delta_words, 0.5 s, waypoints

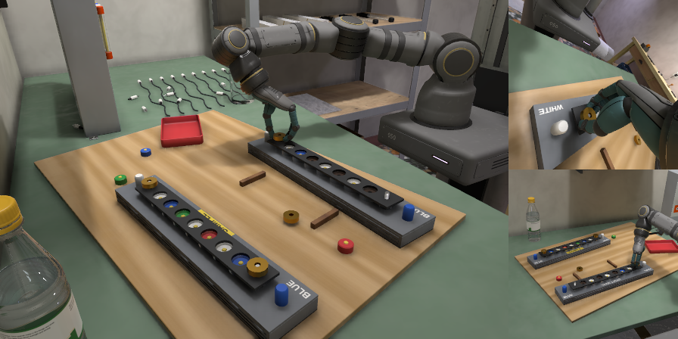R 49 342 802, 0 100 0, 93 0 -37, 21, tips 13 21 105, 18 54 105, 3 55 105. Base. Camera 411, -1 47 88, 100 3 0

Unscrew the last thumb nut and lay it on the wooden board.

R left 1 down 1 near 1 cw 25 open 11t501495500i499508500m500508500 B500500500
